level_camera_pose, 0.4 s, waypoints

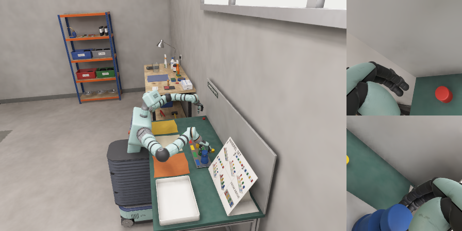R 192 1028 1411, 1 100 0, 100 -1 -9, 38, tips 12 12 104, 18 62 105, 3 63 105. L 232 1037 2125, 0 100 0, -61 0 -79, 48, tips 13 -9 105, 17 -70 105, 4 -70 105. Base. Camera 1131, -2 45 89, 100 4 0
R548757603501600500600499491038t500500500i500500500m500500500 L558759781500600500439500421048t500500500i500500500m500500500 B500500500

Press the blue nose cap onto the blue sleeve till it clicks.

R548757603501600500600499491022t502530492i499480494m501489496
